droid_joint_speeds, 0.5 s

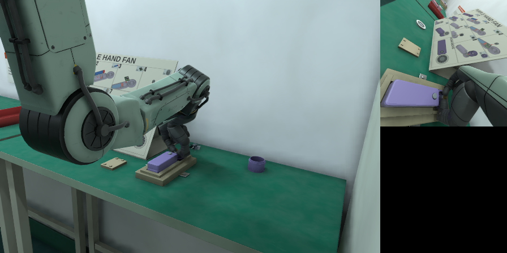R joints -5 5 93 25 -68 -68, 578 128 27, 24 -13 -96, 43 90 -1, 3, tips 21 38 128, 25 66 128, 8 54 76, -14 51 68. Torso joints 751. Camera -90 -336 368, 80 52 -30, 55 -83 5

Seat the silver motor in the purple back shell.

[0.00, -0.02, 0.15, -0.02, -0.12, 0.06, 0.99, -0.007, -0.038, 0.017, -0.005, 0.033, 0.015, 0.000, 0.000, 0.000, 0.000, 0.000, 0.000, 0.000]
